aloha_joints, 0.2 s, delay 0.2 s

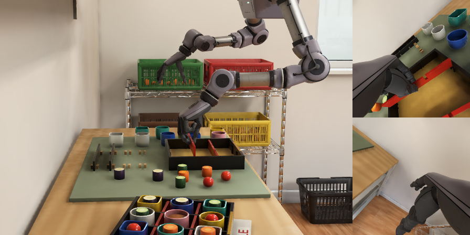R joints -35 45 130 16 -54 34, 340 -379 190, 0 0 -100, 100 0 0, 96, tips 15 -12 123, 26 105 124, 5 106 125, -16 106 122, -40 102 103. L joints -28 13 116 5 -53 8, 322 331 82, -2 3 -100, -100 -1 2, 1, tips 17 -37 125, 21 -53 125, 5 -54 126, -11 -40 66, -27 -38 60. Torso joints 732. Base. Camera 482 1916 478, -7 -98 -20, -100 7 0
[-0.489, 0.233, 2.030, 0.094, -0.917, 0.137, 0.01, 0.017, -0.037, 0.125, 0.021, -0.053, 0.125, 0.005, -0.054, 0.126, -0.011, -0.040, 0.066, -0.027, -0.038, 0.060, -0.607, 0.791, 2.270, 0.278, -0.945, 0.600, 1.00, 0.015, -0.012, 0.123, 0.026, 0.105, 0.124, 0.005, 0.106, 0.125, -0.016, 0.106, 0.122, -0.040, 0.102, 0.103, 0.732, 0.000, 0.000, 0.000]

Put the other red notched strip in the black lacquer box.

[-0.488, 0.234, 2.022, 0.095, -0.910, 0.136, 0.00, 0.019, -0.053, 0.120, 0.020, -0.041, 0.119, 0.005, -0.051, 0.124, -0.011, -0.040, 0.066, -0.027, -0.038, 0.060, -0.606, 0.791, 2.270, 0.278, -0.946, 0.599, 1.00, 0.015, -0.012, 0.123, 0.026, 0.105, 0.124, 0.005, 0.106, 0.125, -0.016, 0.106, 0.122, -0.040, 0.102, 0.103, 0.732, 0.000, 0.000, 0.000]
